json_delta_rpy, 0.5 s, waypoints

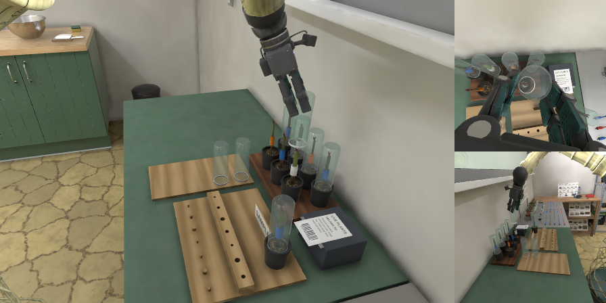R 794 -464 324, 23 -36 -91, -85 -53 -1, 45. Base. Camera 133 -760 644, 66 51 -55, 62 -79 1

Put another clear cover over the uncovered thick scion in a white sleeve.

{"arm": {"position": {"x": 2.1, "y": -1.0, "z": -71.6}, "rotation": {"roll": -0.2, "pitch": -0.1, "yaw": 0.2}, "grip": 0.38}, "base": {"forward": -0.1, "left": 0.0, "turn_left": 0.0}}
